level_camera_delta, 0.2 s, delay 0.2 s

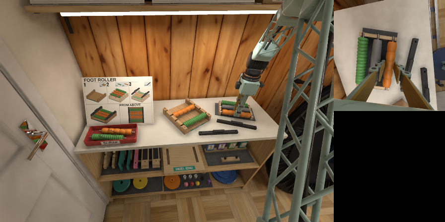R 463 616 731, 0 100 0, -24 -1 -97, 34. Base. Head -5 40. Camera 665, 0 64 77, 100 0 0

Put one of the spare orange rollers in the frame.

R500479500500500500466 B500500500 E499500
